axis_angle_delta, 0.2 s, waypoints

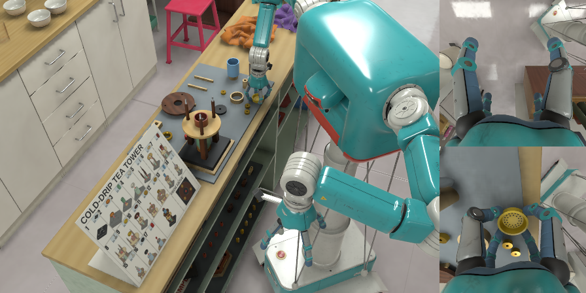R 119 -472 828, 1 0 -100, 17 99 0, 48, tips 0 -30 123, 31 0 123, 0 31 123, -30 0 124. L 405 398 1213, 0 0 -100, 0 -100 0, 126, tips 0 73 123, 73 0 123, 0 -73 123, -73 0 123. Base. Camera 710 884 2118, -20 -65 -73, -94 34 -5

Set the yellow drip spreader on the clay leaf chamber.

right position: 0.0 0.0 0.0; gripper: 3.1; thumb: 0.0 1.0 -0.4; index: -1.5 0.0 -0.6; middle: 0.0 -1.5 -0.6; ring: 1.6 0.0 -0.7
left rotation: 0.07 1.00 0.01 0.1
base: 0.0 0.0 0.0
